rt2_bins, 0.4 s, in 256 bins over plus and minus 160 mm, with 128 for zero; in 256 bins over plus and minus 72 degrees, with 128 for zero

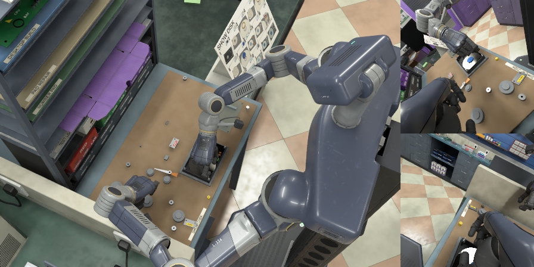R 334 40 941, -25 8 -97, -3 100 9, 17, tips 17 24 107, 17 69 108, 7 43 74, -10 40 66, -21 39 60. L 469 246 984, 0 0 -100, 18 98 0, 21, tips 17 -21 107, 17 -72 108, 6 -44 74, -10 -41 66, -22 -39 59. Base. Camera 129 654 2359, 18 -45 -88, -91 -42 3

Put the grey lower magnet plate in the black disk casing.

0 125 211 127 123 114 134 209 128 128 128 128 128 128 128 128 128 128 128 128 128 128 128 128 128 128 128 128 128 198 128 128 128 128 128 128 128 128 128 128 128 128 128 128 128 128 128 128
